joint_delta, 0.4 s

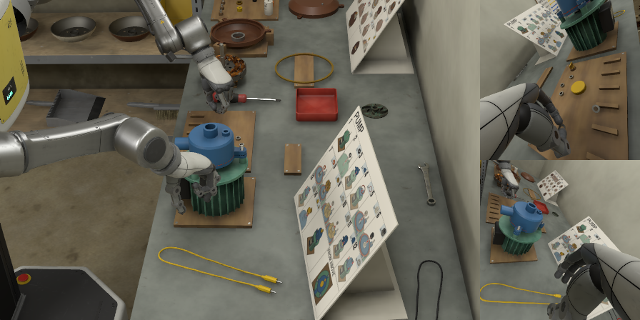R joints 78 91 -85 123 92 -36 4, 582 -327 229, 1 0 -100, 70 71 0, 44, tips 14 21 134, 25 80 135, 6 81 135, -11 43 71. L joints 54 79 -88 116 54 -21 24, 568 313 35, 0 0 -100, -71 71 -1, 0, tips 18 -40 123, 19 -64 124, 7 -48 68, -11 -46 61. Torso joints 724. Base. Camera 798 -1569 1246, -7 80 -59, 100 6 -4

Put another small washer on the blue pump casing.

R499500499500499501500501t500500500m500500500r500500499 L522490558587442376622500t500494498i501505497m500500500r500501500 B500500500
